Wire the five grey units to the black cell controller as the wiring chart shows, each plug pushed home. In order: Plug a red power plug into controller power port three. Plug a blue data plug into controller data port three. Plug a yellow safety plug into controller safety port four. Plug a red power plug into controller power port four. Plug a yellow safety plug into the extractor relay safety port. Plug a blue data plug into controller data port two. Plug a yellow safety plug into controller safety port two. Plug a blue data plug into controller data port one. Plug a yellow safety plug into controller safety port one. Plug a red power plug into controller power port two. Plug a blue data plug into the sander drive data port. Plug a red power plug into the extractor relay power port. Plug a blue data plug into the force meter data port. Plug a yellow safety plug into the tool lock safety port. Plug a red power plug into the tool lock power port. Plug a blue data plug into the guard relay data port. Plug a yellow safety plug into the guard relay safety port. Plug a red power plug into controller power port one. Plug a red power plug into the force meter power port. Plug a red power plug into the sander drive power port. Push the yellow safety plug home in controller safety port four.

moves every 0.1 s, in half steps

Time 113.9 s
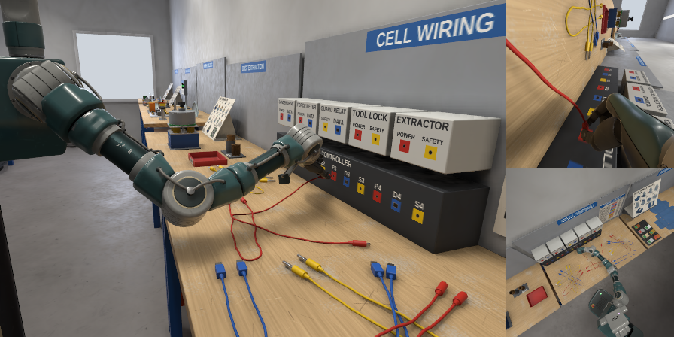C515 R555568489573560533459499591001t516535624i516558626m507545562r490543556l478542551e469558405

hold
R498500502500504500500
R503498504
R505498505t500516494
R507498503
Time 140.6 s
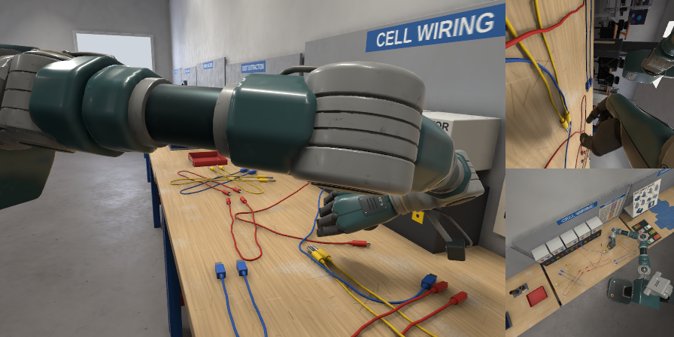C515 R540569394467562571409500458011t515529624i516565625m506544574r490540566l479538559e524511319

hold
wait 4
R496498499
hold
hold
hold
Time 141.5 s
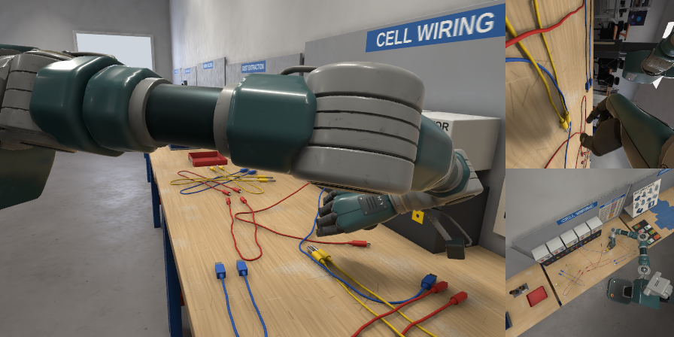C515 R540569394466562571410500457011t515529624i516565625m506544574r490540566l479538559e524511319

R511522492500498500500
R522544485500494500500
R520554486500494500500
R511552492500496500500
R503542495
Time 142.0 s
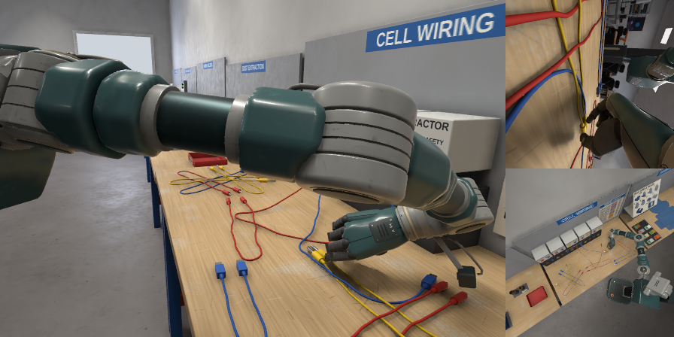C515 R544581391463562570411499454011t515529624i516565625m506544574r490540566l479538559e526514326

R499528496
R491514498
R487506497
R483504497
R483504497t501500501
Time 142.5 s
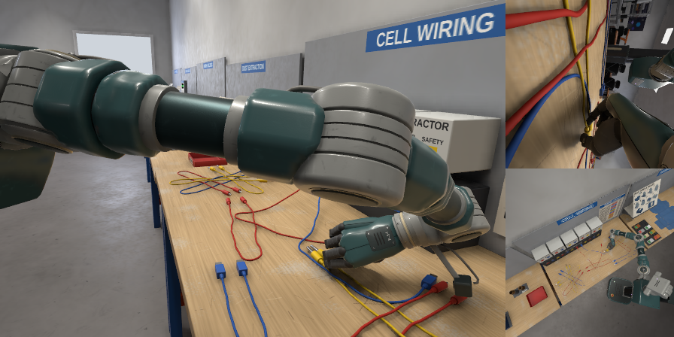C515 R543583391463561570411499454009t514529624i516560624m506544574r490540566l479538559e526515326

R484506501i499506502
R487506505i499507502
R489506508i499508502
R490506510i499508502
R490506512t502501500i499508502
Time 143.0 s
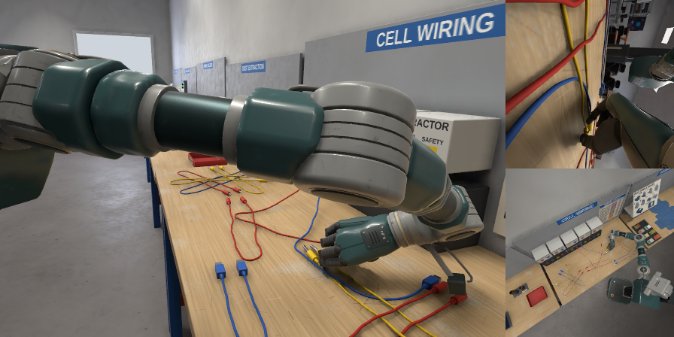C515 R541583392464562570411499454010t514528625i515563625m506544574r490540566l479538559e526515325

R491506516i499508501
R491506518
R491506516t502500499
R492508510i500502500
hold
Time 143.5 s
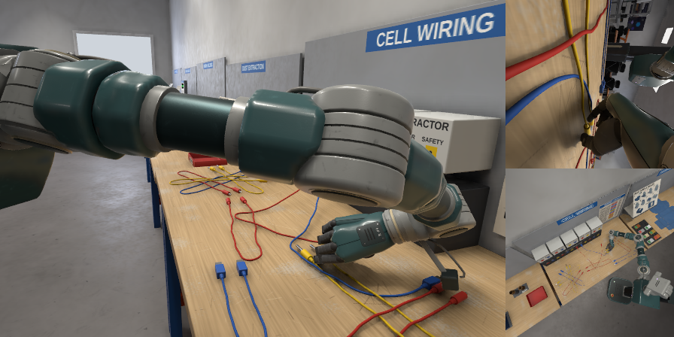C515 R540583395463561570411499454012t514529624i514569626m506544574r490540566l479538559e526515327

Rt502501500i501499500
Rt502507499i502492498m500500499r500500499l500501500
Rt502514497i503484496m500500497r500500497l501501498
R497508505t503521493i504477492
Rt502516495i503480494m500500497r500500497l501500497
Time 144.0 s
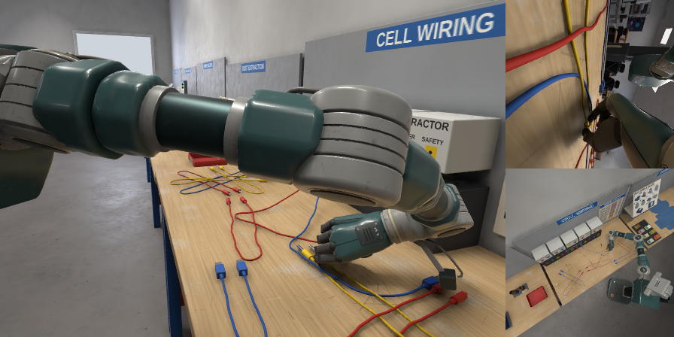C515 R540583395463561570411499454000t515539622i515563624m507544572r490540563l479539557e526516327

Rt501506498i502488497m500500497r500500497
Rt500496501i500496500m500500497l500500498
R498498500t500495501i500498500m500500497r500500497l500500498
R500490502500500498500i500499500m500500497r500501498l500500498
R508480511500490498500t500499501l500501499
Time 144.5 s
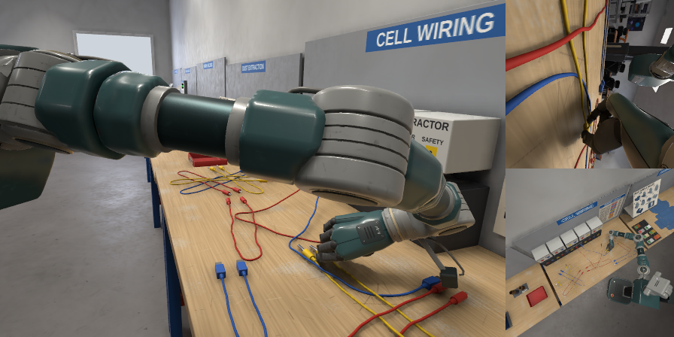C515 R540582396462562569412499453004t515534623i515562625m507544567r490540559l479539554e526515327

R511476516500480498500t500499501m500499500r500501501l500501500e509504545
R507488513t500497501m500499502r500501502l500500502
R501504504500494500500t500495501i500503501m499500505r500500504l500500504
R497514496r499500504
Rm500501504
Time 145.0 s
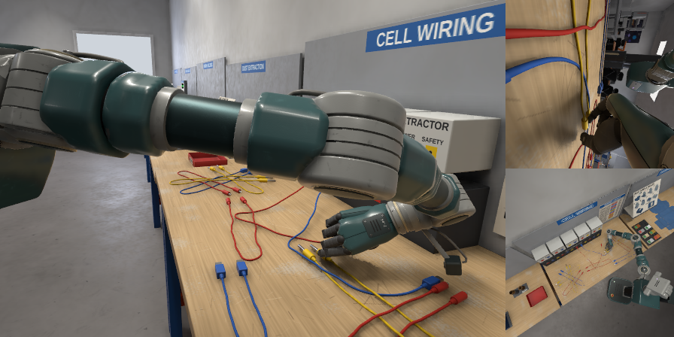C515 R542581397456562565416499445011t515530624i515567626m506544571r490541563l478540558e528517334

Ri500499500m500500502r500500502l500500502
R498502500m500500502r500500502
hold
Rm500500502r500499501l501499501
Rm500500501
R498494498
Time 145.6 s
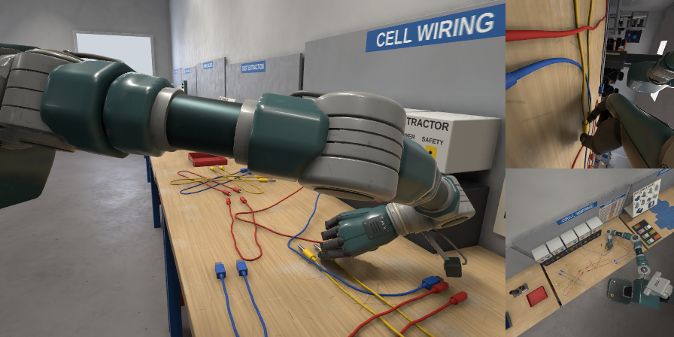C515 R542582397456562565416499445010t515529625i515565626m506544574r490540566l479539560e528517334

hold
hold
hold
Rt500504500i500495500
Rt500505500i500494500
Rt500505500i501493500
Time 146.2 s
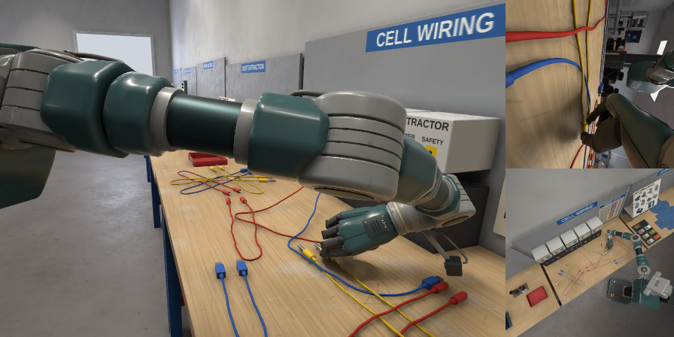C515 R542581397456562565416499445005t515533625i515561626m506544574r490540566l479539560e528517333

Rt500505500i501493500
Rt500505500
Rt500505500i500499499
R498498500t501508497i502489496m500500499l500500499
Rt503519492i504478491m500500497r500500497l500500497
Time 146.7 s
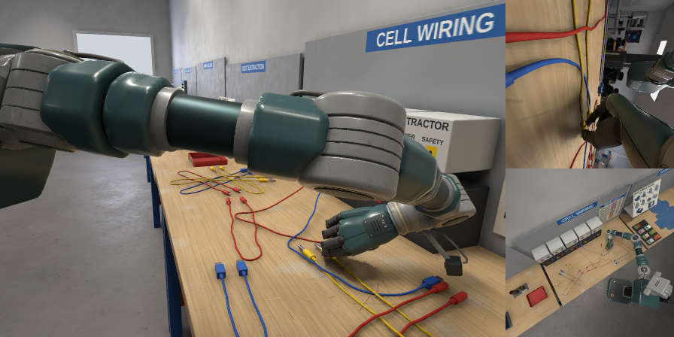C515 R542581397456562565416499445000t515537625i516557626m506544574r490540566l479539559e528517333

Rt504528486i506468484
R496498499t504529486m500500497r500500497l501500497
Rt506523489i505476487m500500497r500500497l501501497
Rt506516493i503483491m500500497r500500497
Rt505493503i499507502m500499500r500500499l500500499
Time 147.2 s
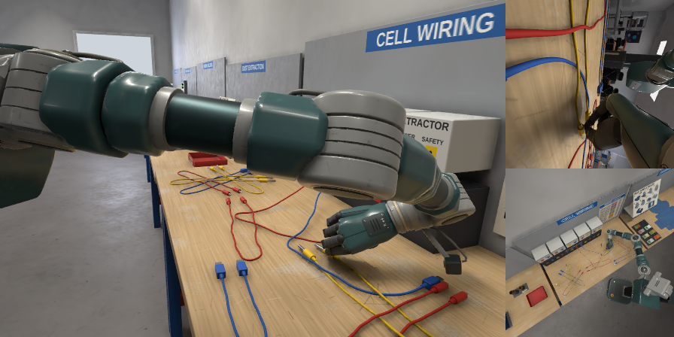C515 R542581398456562566416499445000t510543621i517549623m506544569r490540561l479540555e528517333

Rt505498503m500500505r500500505l500499505
Rt504500503l500499505
Rt504503500i500497499
R496498499t504504498i500494498m500500499r500501500l500501499
Rm500500498r500501498
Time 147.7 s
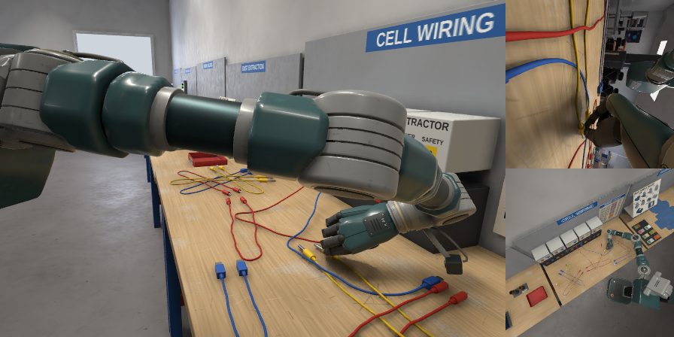C515 R542581397456562566416499445000t512542623i517553624m506544573r490540565l479539559e528516333

Rm500500497
R498500498i501496499r500500498l500500499
Rl500500499
hold
R498498498t503500500i500500499
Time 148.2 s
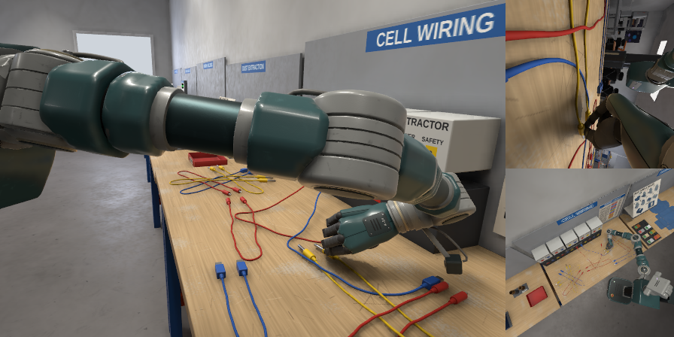C515 R542581398456562565416499445000t512541623i517552625m506544571r490540563l478540557e528516333

R498496498t503494501i499507500m500500502r500500502l501500501
Rt503489501i498512501m500500503l500500502
Rt502489501i498512501
Rt502490501i499507501m500500502r500500502
Rt502493500
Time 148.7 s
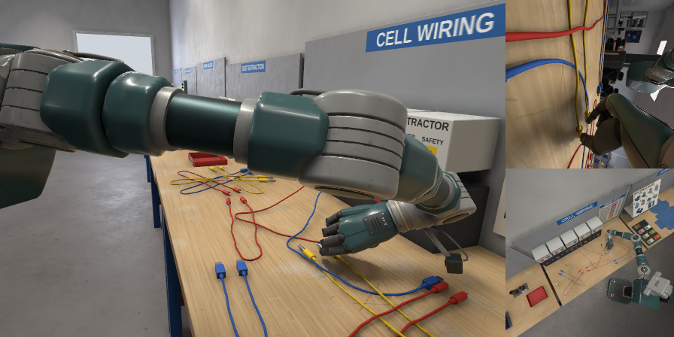C515 R542580397456562565416499445011t515528624i515564625m506544574r490540566l478540559e528516333

Rt501497500l501499501
Rt500501500
hold
hold
R497500505500504500500
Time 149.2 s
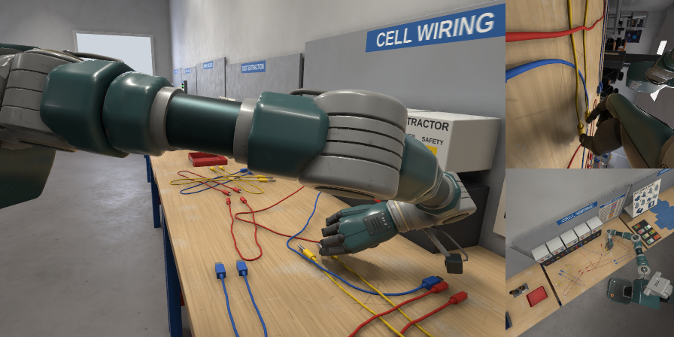C515 R542580398457562566416499446011t515528624i515565625m506544574r490540566l479539560e528516333

R498502509500508500500
R498504511500510500500
R498504511502510500500
R497506505502506500500
R498510500
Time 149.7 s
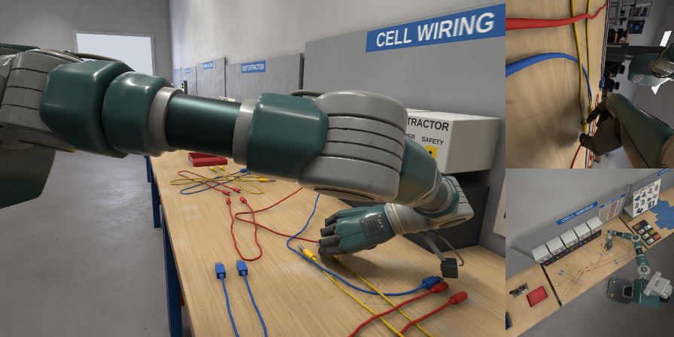C515 R543582400461561569412499452011t515528624i515565625m506544574r490540566l479539560e528517332

R498514498
R498514498
Rt501501500
R496510499498500498500
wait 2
R498506500t501504500i500498500
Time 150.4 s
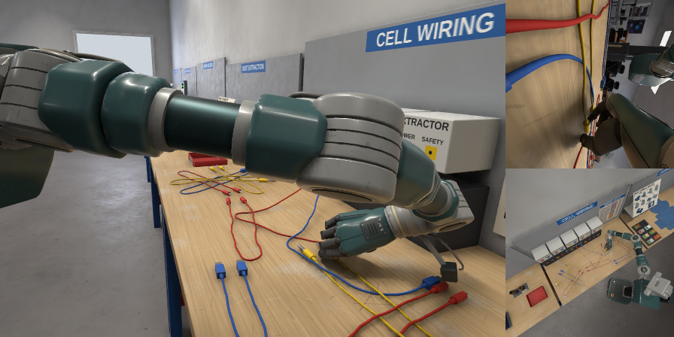C515 R543583400461561569412499452011t514528624i515564625m506544574r490540566l479539560e528517333

R498504500t501506500i501495500
R496502499
Rt501505500i501493500
Rt501505500i501493500
Rt500505500i501492499
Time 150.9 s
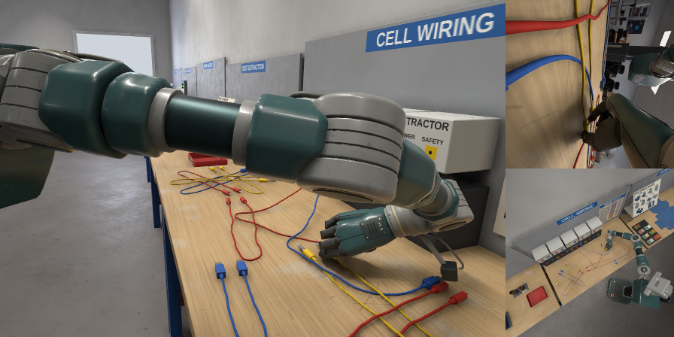C515 R542583400461561569412499452003t515535625i515562627m506544574r490540566l479539560e528517333

Rt500503500i501490499
Rt501511496i502484495m500500499r500500499l500501499
Rt503522491i505474489m500500497r500500497l500500497
Rt504531485i507466482
Rt504529486m500500497r500500497l501500497
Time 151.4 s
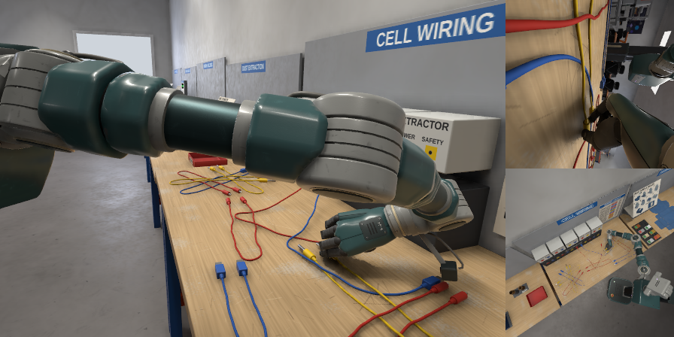C515 R542583400461561569412499452000t515537624i515560627m506544572r490540564l479539557e528517333

Rt504530486i507465483m500500497r500500497l501501497
Rm500500497
Rm500500497r500500497l500500498
R498498500500502498500m500500497r500500497l500500498
R498466500500506498500
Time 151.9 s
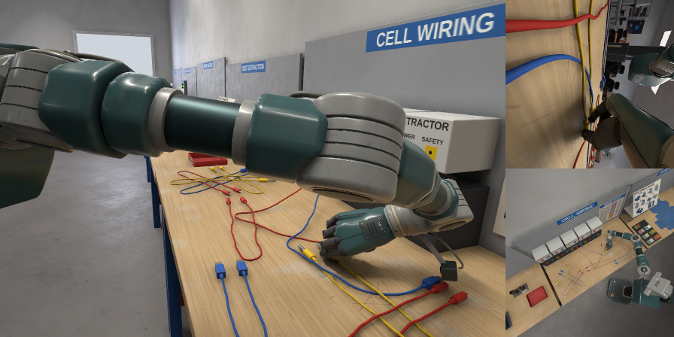C515 R542583400462561569412499452000t515537624i515559627m507544568r491540560l479540554e528517333

R498426500500512498500m500500497r499501497l500501498
R498392498498526498500t503523491i505473488m500500497l500501498
R497376496493540497500t503524490i505471487
R498372498487550497500t504527488i506469485m500501497r500501499l500501499
R498372500484554499500t504531486i506466483
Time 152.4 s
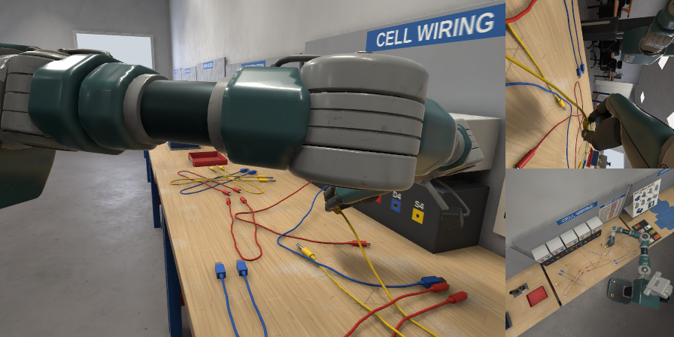C515 R544556400484567573402500479000t515537624i516559627m507544564r490541557l479541551e522508314

R499376504484556501500r500501499
R503382505482558502500r500501499
R518388507486558503500t505530486
R537406511493560504500e496500491
R559462519500560502500e496504493
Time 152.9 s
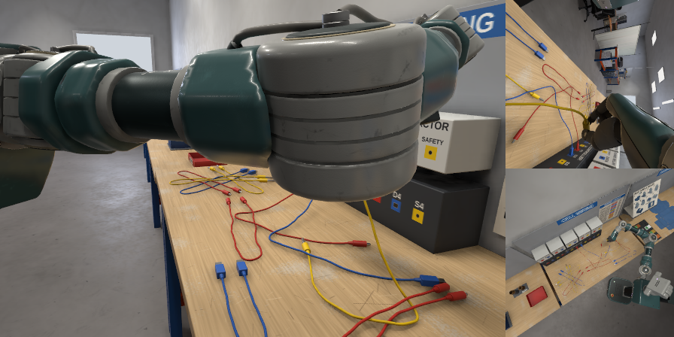C515 R550526402521576561406500533000t515537624i516559627m507545563r490542556l478541551e517505305

R570522522507560496500e491502484
R554574515513560491500
R528604509516558489500
R509622504513558485500
R503622504511554485500
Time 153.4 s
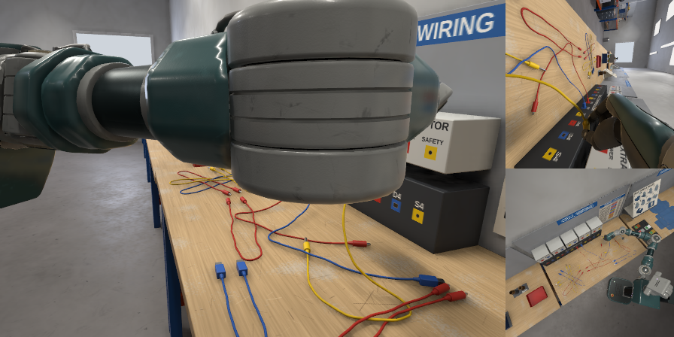C515 R564544406557567546437500578000t515537624i516559627m507545562r490542556l478541551e512502297

R500586502508536490500
R502548502503518495500
R505528503502510498500e509500513
R505524503500508498500t504524490i504473488r500501499e508504511
R505524503500510498500t504515495i503481493l500501499e509496513
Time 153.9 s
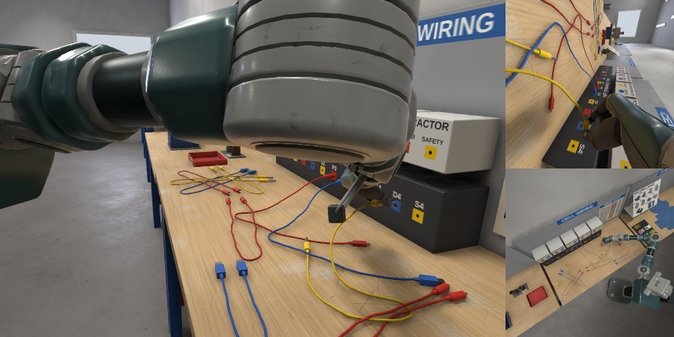C515 R566558406569562536454499589000t515537624i516559627m507545562r490542556l478541551e513499299

R503524505500510500500i502482493e511492514
R501524506500508500500t503515495e511510514
R501522506500508498500e507526505
R501522506502508498500e507532507
R512522510502508498500e510532510
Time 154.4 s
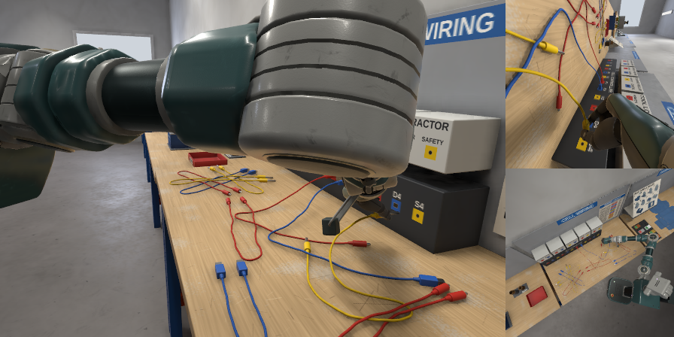C515 R569565407573562530462499592001t517535625i516559626m507545562r490543555l478542550e515502301

R537522519500508498500
R547518521500506500500
R527512511t501518494l500499501
R504502501t501518493
Rt501517494i503483494
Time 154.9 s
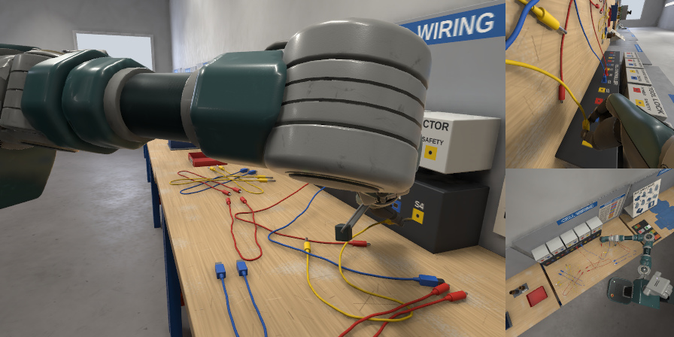C515 R577569410574562528465499594001t516536625i516559626m507545562r490543555l478542551e519506307

hold
hold
hold
R494500501
hold
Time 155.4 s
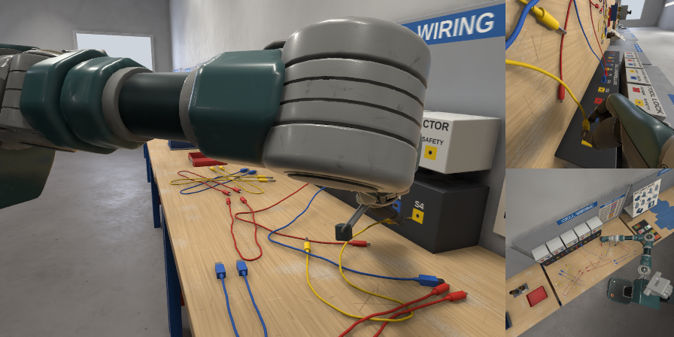C515 R577569410574561528466499594001t516536625i516559626m507545562r490543555l478542551e519506307

R494500501
R494500501
hold
hold
R494500501 B499499500
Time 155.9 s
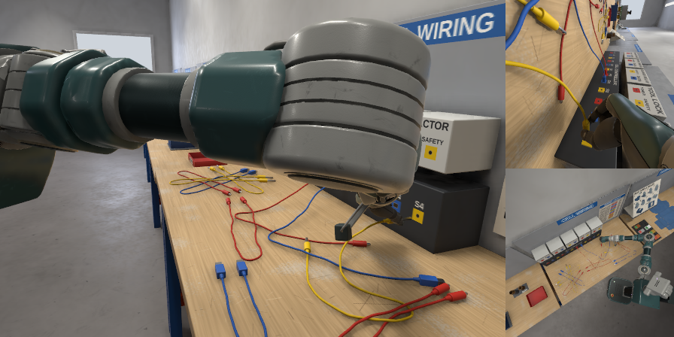C515 R577569410574561528466499594001t516536625i516559626m507545562r490543555l478542551e519506307

R493500506 B498498500
R492500510 B497497500
R489498515 B495495500
R488498519 B493493500
R488498519 B492492500
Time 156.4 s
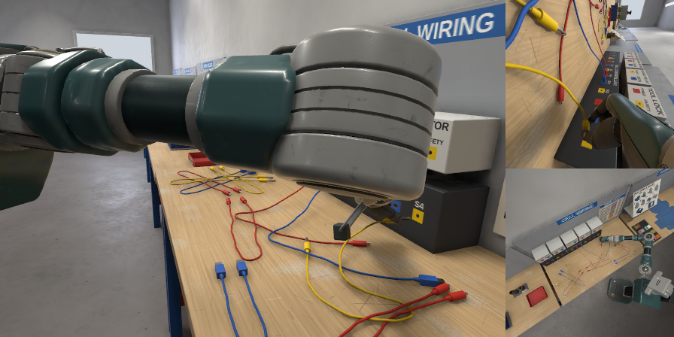C515 R576569411574561528466499594001t516536625i516559626m507545562r490543555l478542551e521507306

R488500521 B491491500
R487500525 B490491500
R485498528t500516494 B490490500
R485498528 B490489500
R485500528 B489489500
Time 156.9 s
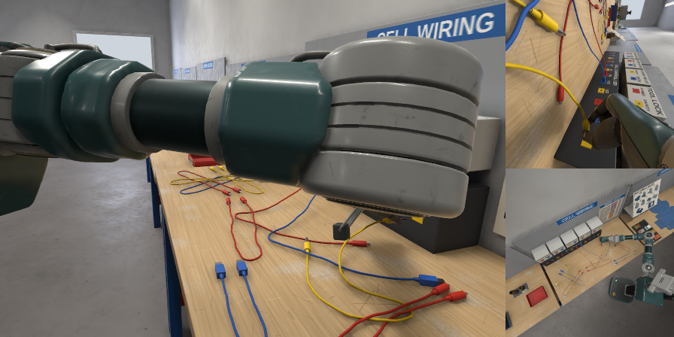C515 R576569411574561528466499594001t515536625i516559626m507545562r490543555l478542551e525509303

R487500527 B489489500
R485496526 B489490500
R487496525 B490490500
R489498525 B491491500
R488498523 B492492500
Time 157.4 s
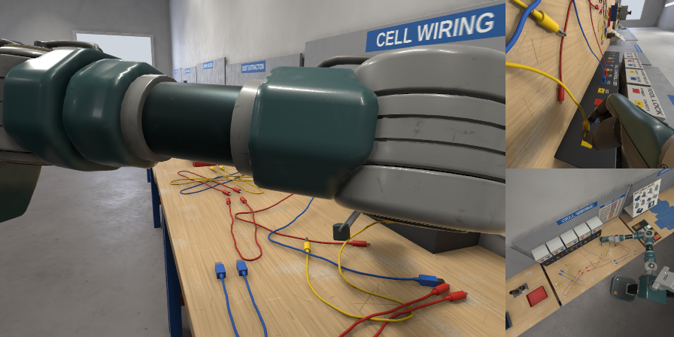C515 R576569410574561528466499594001t515536624i516559626m507545562r490543555l478542551e530510301

R489500517 B493493500
R491498514 B494494499
R494498509 B495495500
R495500505
B499499500
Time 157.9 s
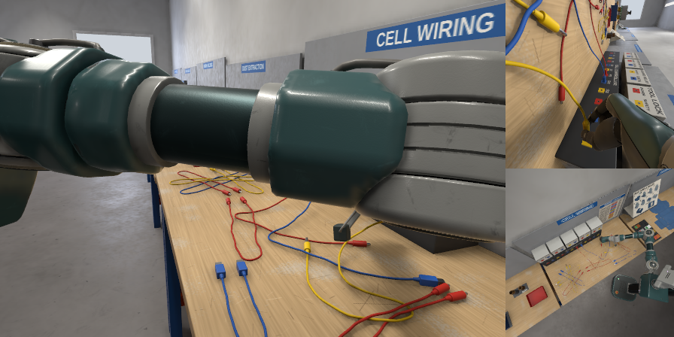C515 R576569410574561528466499594001t515536624i516559626m507545562r490543555l478542551e533510300

hold
hold
hold
hold
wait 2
R500498500500498500500
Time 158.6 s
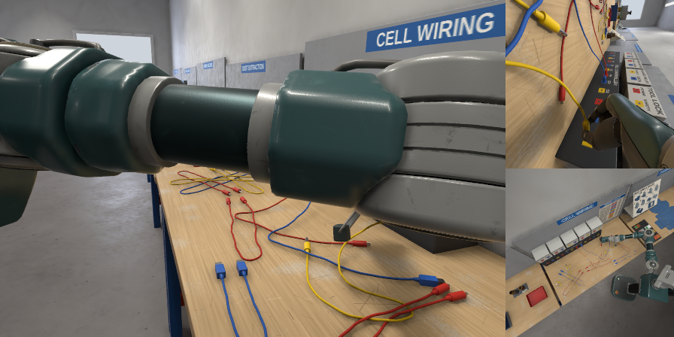C515 R576569410574561528466499594001t515536624i516559626m507545562r490543555l478542551e533510300

R504496501
R507496503500496500500
R507498505
R509498502500496500500
R507498503500494500500
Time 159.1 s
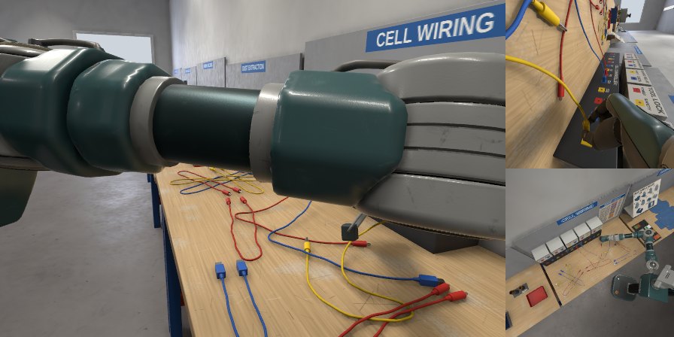C515 R579569411573562530463499593001t515536624i516559626m507545562r490543555l478542551e533510301

R507496503
R507496503502498498500
R507498503
R504500501
R504498501
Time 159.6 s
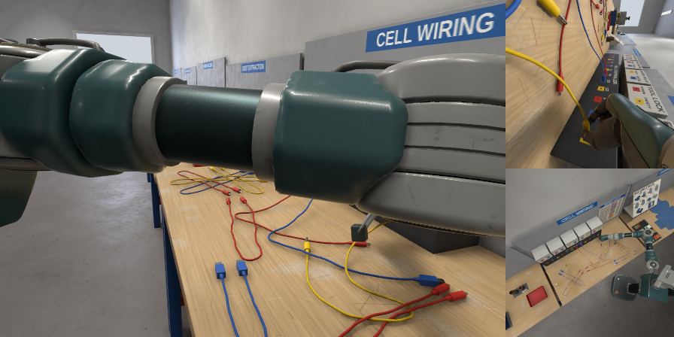C515 R582569412573561532461499592001t515536624i516559626m507545562r490543555l478542551e533510302

R504498501
R505500503
R503500504
R500498502
hold
